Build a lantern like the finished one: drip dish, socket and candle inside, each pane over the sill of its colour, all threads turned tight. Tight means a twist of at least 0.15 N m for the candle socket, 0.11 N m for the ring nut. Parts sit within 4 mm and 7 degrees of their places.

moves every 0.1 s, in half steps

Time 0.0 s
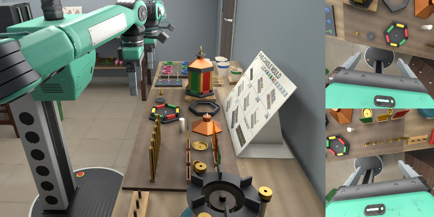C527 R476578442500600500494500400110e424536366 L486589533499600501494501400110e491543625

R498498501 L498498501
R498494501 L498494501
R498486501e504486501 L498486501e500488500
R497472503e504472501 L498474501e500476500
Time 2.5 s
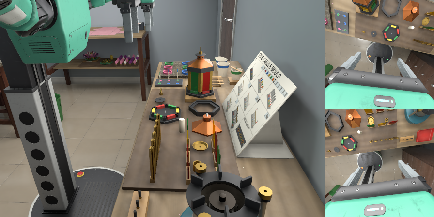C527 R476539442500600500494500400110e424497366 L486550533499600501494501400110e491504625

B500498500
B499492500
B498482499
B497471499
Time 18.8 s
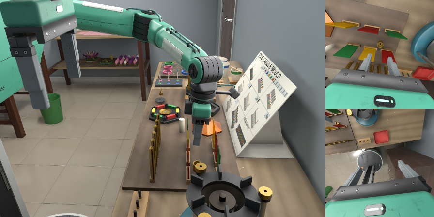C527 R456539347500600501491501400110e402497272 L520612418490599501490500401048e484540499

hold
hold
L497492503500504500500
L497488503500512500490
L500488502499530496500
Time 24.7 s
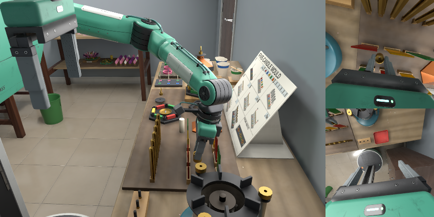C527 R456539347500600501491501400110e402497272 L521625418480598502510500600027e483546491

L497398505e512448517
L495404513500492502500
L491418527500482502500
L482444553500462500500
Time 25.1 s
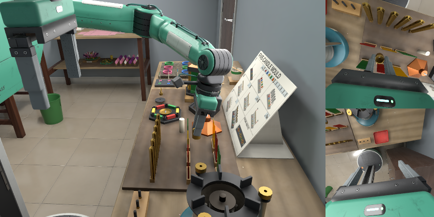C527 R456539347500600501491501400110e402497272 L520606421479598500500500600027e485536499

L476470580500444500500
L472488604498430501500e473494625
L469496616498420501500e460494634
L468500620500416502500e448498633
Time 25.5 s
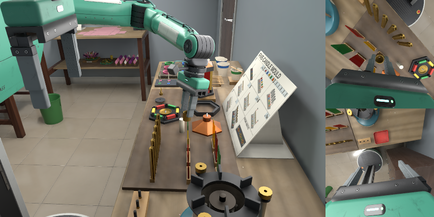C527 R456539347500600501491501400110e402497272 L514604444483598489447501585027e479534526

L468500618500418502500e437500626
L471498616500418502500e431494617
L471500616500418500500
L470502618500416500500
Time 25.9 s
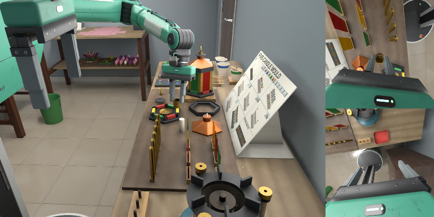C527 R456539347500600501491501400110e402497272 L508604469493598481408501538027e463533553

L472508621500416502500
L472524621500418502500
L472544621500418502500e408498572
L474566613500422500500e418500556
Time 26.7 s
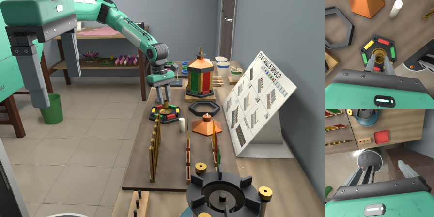C527 R456539347500600500491500400110e402497272 L498626511511598482417500445027e431534579

L496518507500494500500
L498504500
hold
hold
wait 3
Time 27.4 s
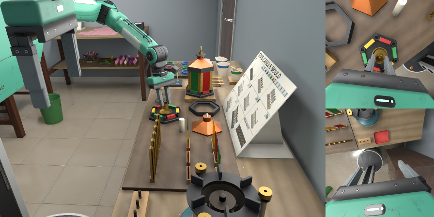C527 R456539347500600500491500400110e402497272 L498628511512598483417500444027e431535579

L497498497
L497498495
hold
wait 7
L498498501
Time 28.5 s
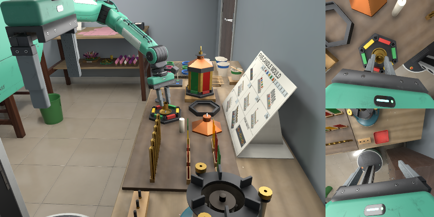C527 R456539347500600500491500400110e402497272 L498628510512598483417500444027e431535579

L500502502
L500506502
L498506500
L498506500
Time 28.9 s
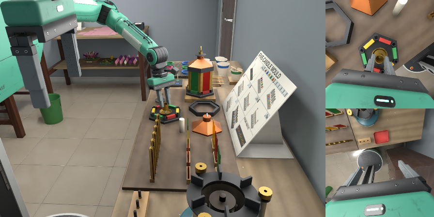C527 R456539347500600500491500400110e402497272 L498629511511598482417500444027e431536578

L498508500
L498508501
L498506501
L498506500
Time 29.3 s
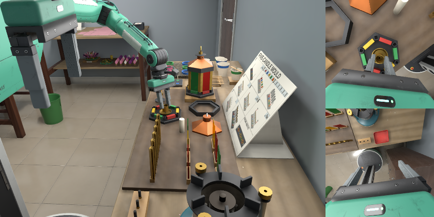C527 R456539347500600500491500400110e402497272 L498631511512598482417500444027e431536578

L498506500
hold
L498498500
hold
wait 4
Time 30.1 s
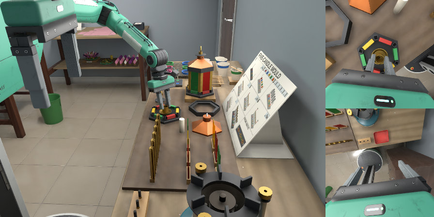C527 R456539347500600500491500400110e402497272 L498632511512598483417500444027e432537578

L498498501500518500500
L498498501500540500500
L498498501502564499500
L498498501502584499500
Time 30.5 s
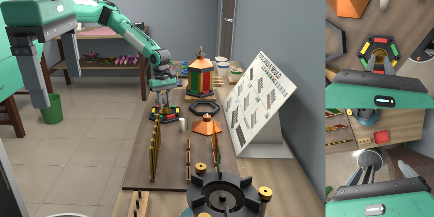C527 R456539347500600500491500400110e402497272 L498632510504598480403500477027e433537577

L498498501502592499500
L498498501500590498500
L498498501500574498500e527500484
L498498501500554498500
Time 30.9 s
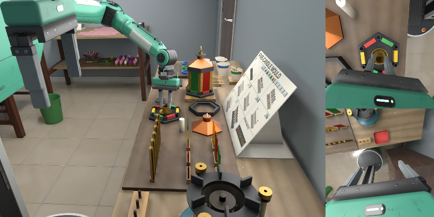C527 R456539347500600500491500400110e402497272 L498632511492598480407499536027e437537575

L498498501500528498500
L498498501500510498500
hold
hold
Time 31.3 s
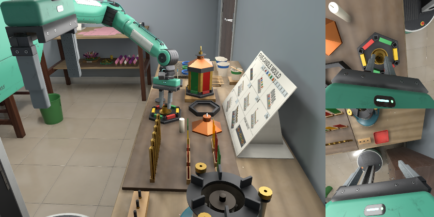C527 R456539347500600500491500400110e402497272 L498632511490598481410499544027e438537574

L500498502500500498510
hold
L498498500
hold
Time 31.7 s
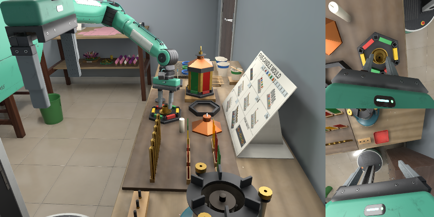C527 R456539347500600500491500400110e402497272 L498632511491598481410500544037e438537574

L498500500502486499500
L500502500509464498500
L498502500511436497500
L498502500513410497500
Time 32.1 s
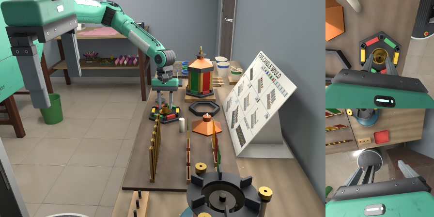C527 R456539347500600500491500400110e402497272 L498632511498599486400500509037e437537575

L498502501514394501500e505502497
L500502502511388505500
L500502500511386507500
L498504500510386509500
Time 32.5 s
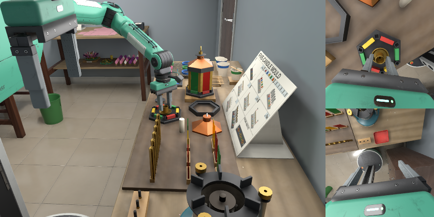C527 R456539347500600500491500400110e402497272 L498633511502600497426499433037e438539574

L498502500506386508500e518510486
L498500501503386505500
L498498501500386502500
L498498500498388500500
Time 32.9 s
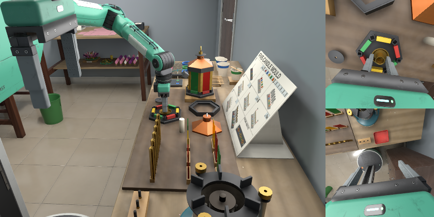C527 R456539347500600500491500400110e402497272 L498634511500600500502500400037e439541573

L498498500498388500500e500506498
L498498500498388501500
L500498500498386501500
L498498500500386500500
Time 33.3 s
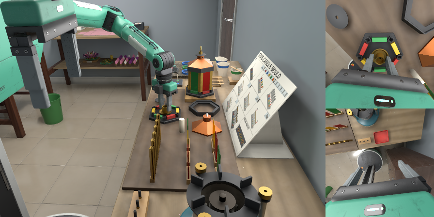C527 R456539347500600500491500400110e402497272 L498634511500600500576500436037e438543573

L498498500500398500500e500506498
L498498500500424500500
L498498501500450500464
L498498500500478500500
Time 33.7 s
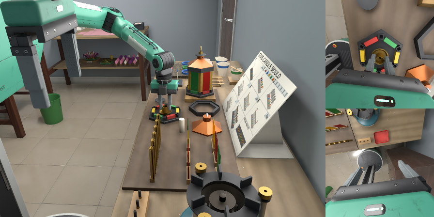C527 R456539347500600500491500400110e402497272 L498634511500600500598500480027e438544573

hold
hold
L498498500498514500500
L498498500500534500500
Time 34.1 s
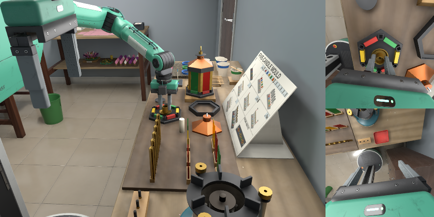C527 R456539347500600500491500400110e402497272 L498634511500600500596500474027e438544573

L498498500500562500500
L498498500500588498500e507492498
L498498500500604498500
L498498500500610498500
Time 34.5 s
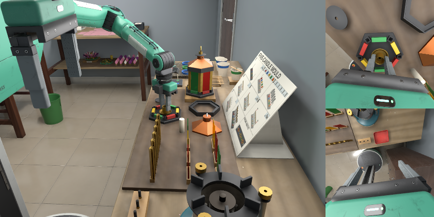C527 R456539347500600500491500400110e402497272 L498634511500600500559500419027e438543573

L498498500500608498500
L498498500500608498500e507492498
L498498500500610498500
L498500501500610498500
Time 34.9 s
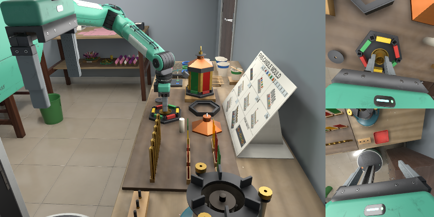C527 R456539347500600500491500400110e402497272 L498634511500600500481500402027e439541572

L498500501500610498500e507492498
L498500501502608499500
L498500501502608499500
L498500501500610498500e507490498
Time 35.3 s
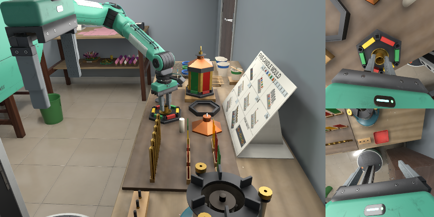C527 R456539347500600500491500400110e402497272 L498634511499600500416499447027e440540572

L498500501500610498500
L498500501502608499500
L498500501502610499500
L498500501501610496500e507490498
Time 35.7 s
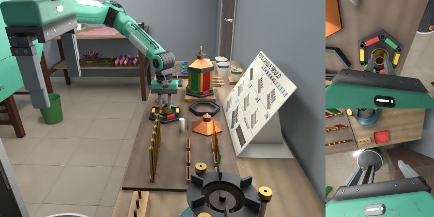C527 R456539347500600500491500400110e402497272 L498634511499600500403499525027e441538572

L498500501501608496500
L498500501500610498500
L500500502500610498500
L500500502501610496500e507490498
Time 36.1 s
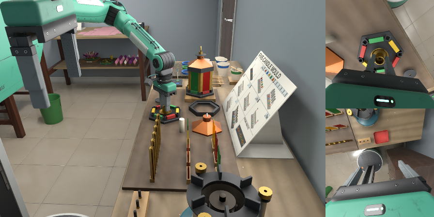C527 R456539347500600500491500400110e402497272 L498634511499600500453500588027e442536572

L500500502501608496500
L500500500500610498500
L500500500500596498500
L500500500500576498500
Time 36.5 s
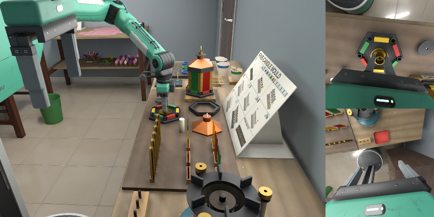C527 R456539347500600500491500400110e402497272 L498634511499600500525500597027e443535572

L500500500500548498500
hold
hold
hold
L498500500500500498510
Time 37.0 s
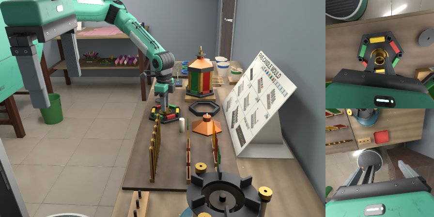C527 R456539347500600500491500400110e402497272 L498634511500600500539500592027e443534571

hold
hold
hold
L500496500500488500500e505496497
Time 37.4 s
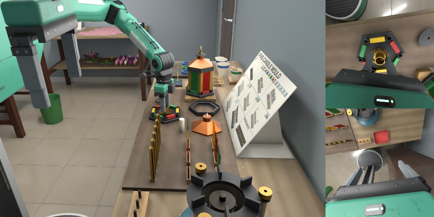C527 R456539347500600500491500400110e402497272 L498634511500600500540500592037e443534572

L500496500500466500500
L498498500500438500500
L498500501498412500500
L498498501498398500500e500502500
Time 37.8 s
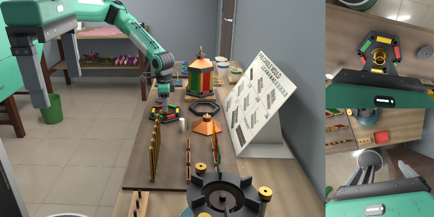C527 R456539347500600500491500400110e402497272 L498634511500600500498500600037e442535572

L498498500498392501500
L499498498500394502500
L498498500500392500500
L498498501500394500500
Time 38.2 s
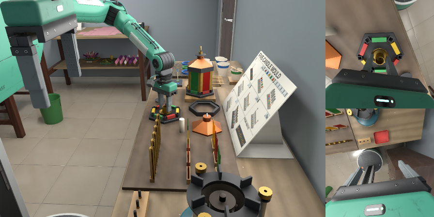C527 R456539347500600500491500400110e402497272 L498634511500600500426500567037e442536572

L498498501500394500500e500506498
L498500500500392500500
L500498498498392500500
L498498500498392500500
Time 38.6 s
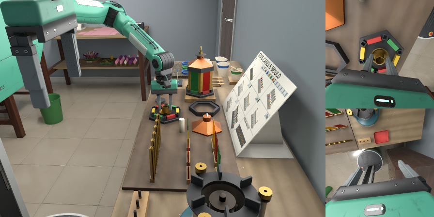C527 R456539347500600500491500400110e402497272 L498634511500600500400500494037e441538572

L498498501498390501500e498508500
L498498501498390501500
L500498500500394500500
L498500500500394500500e503506497
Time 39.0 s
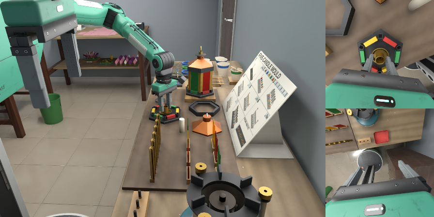C527 R456539347500600500491500400110e402497272 L498634511500600500436500423037e440540573

L498498500498394500500
L498498500498392501500
L496498499498392501500
L498498500500392500500e500506498
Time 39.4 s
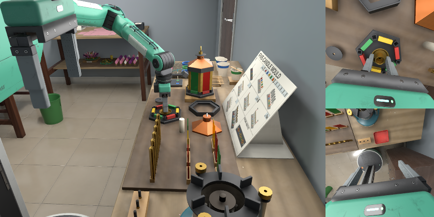C527 R456539347500600500491500400110e402497272 L498634511500600500511500401037e439542573

L498498501500392500500
L500498500498394500500
L498500500498392500500
L498498500500404502500e503506497
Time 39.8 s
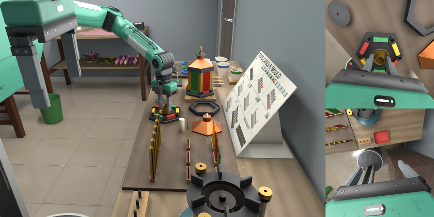C527 R456539347500600500491500400110e402497272 L498634511500600500579500439037e438544573

L498498500500424502500
L500498500500454500464
L498498500500480498500
hold
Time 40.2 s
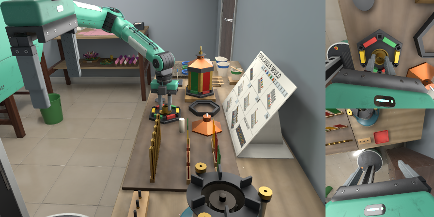C527 R456539347500600500491500400110e402497272 L498634511500600500596500473027e438544573

L498498500
L498498500500512500500
L498498500500534500500
L498498500500564500500
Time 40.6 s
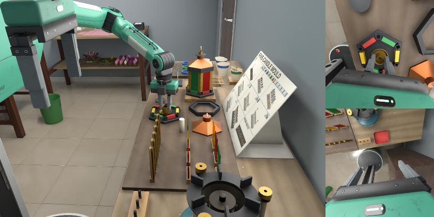C527 R456539347500600500491500400110e402497272 L498634511500600500593500463027e438544573

L498498500500590500500e509488498
L498498500500604498500
L498498500500610498500
L498498500500612498500
